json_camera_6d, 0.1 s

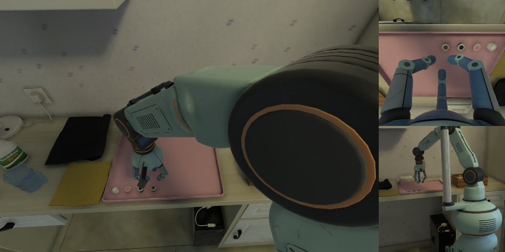R -120 161 579, 1 70 71, -89 -32 33, 28, tips 0 -23 147, 19 11 146, -19 11 146. Base. Head -3 46. Camera 617, 0 -70 -72
{"arm": {"position": [-0.120, 0.161, 0.579], "rotation": [-0.455, 0.638, -0.622, -0.891, -0.316, 0.327], "gripper": 0.028, "thumb": [0.000, -0.023, 0.147], "index": [0.019, 0.011, 0.146], "middle": [-0.019, 0.011, 0.146]}, "base": [0.000, 0.000, 0.000], "head": [-0.049, 0.798]}

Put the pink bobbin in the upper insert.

{"arm": {"position": [-0.173, 0.176, 0.583], "rotation": [-0.455, 0.636, -0.624, -0.891, -0.320, 0.323], "gripper": 0.029, "thumb": [0.000, -0.023, 0.147], "index": [0.019, 0.011, 0.146], "middle": [-0.019, 0.011, 0.146]}, "base": [0.000, 0.000, 0.000], "head": [-0.050, 0.798]}
